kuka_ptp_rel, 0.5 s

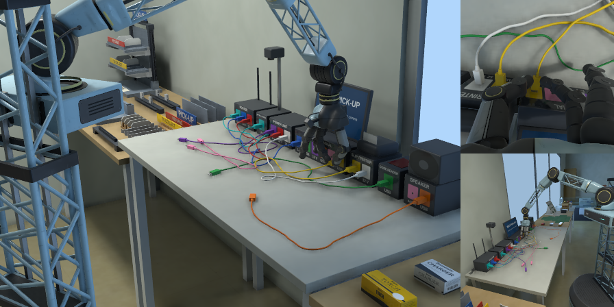R joints 47 63 19 83 -29 36 -85, 702 -444 56, 5 -2 -100, 34 94 0, 12, tips 0 -20 175, 30 95 177, 0 15 176, -30 94 176. Torso joints 634. Base. Camera -932 -1194 705, 78 53 -33, 55 -83 -4

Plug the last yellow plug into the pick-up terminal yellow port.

PTP_REL {A1 -0.16, A2 0.62, A3 0.19, A4 -1.47, A5 0.15, A6 0.88, A7 -0.31}
GRIP(0.0)
SET_thumb({thumb_x 0.0, thumb_y 17.5, thumb_z -10.0})
SET_index({index_x 0.0, index_y 0.6, index_z -0.8})
SET_middle({middle_x 0.0, middle_y -23.4, middle_z -18.1})
SET_ring({ring_x 0.0, ring_y 0.6, ring_z 0.0})
